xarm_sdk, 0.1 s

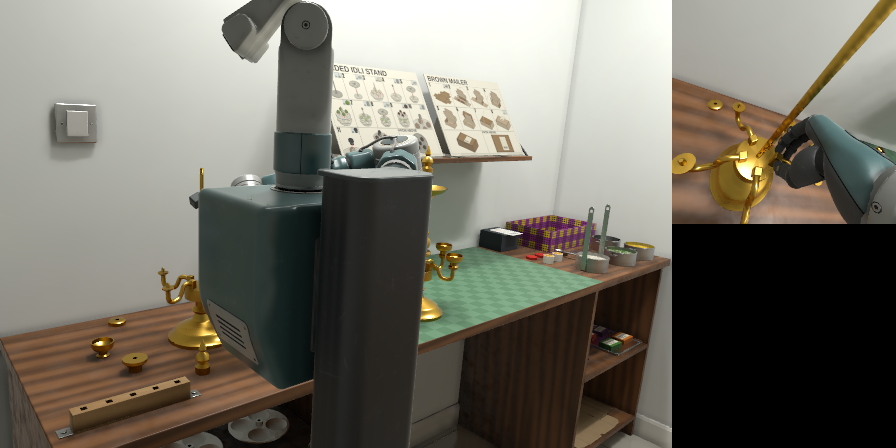R 572 -146 160, 7 15 -99, 96 -28 2, 7, tips 15 35 124, 23 58 124, 5 56 125, -10 43 56, -22 42 51. Base. Camera -524 414 534, 75 -63 -21, -63 -77 5
arm.set_servo_cartesian([571.8, -146.3, 160.0, 178.7, -9.4, 74.1])
arm.set_gripper_position(63)
arm.move_thumb(14.9, 35.2, 123.7)
arm.move_index(23.4, 58.4, 124.5)
arm.move_middle(5.1, 56.3, 125.2)
arm.move_ring(-10.4, 43.2, 56.1)
arm.move_little(-22.2, 42.1, 50.8)
base.move(0.0, 0.0, 0.0)

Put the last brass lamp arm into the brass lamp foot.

arm.set_servo_cartesian([571.6, -146.6, 157.4, 178.7, -9.3, 74.0])
arm.set_gripper_position(0)
arm.move_thumb(13.9, 53.2, 116.7)
arm.move_index(22.2, 51.3, 121.6)
arm.move_middle(5.4, 46.3, 120.1)
arm.move_ring(-10.7, 42.6, 55.9)
arm.move_little(-21.8, 42.1, 50.7)
base.move(0.0, -0.1, 0.0)
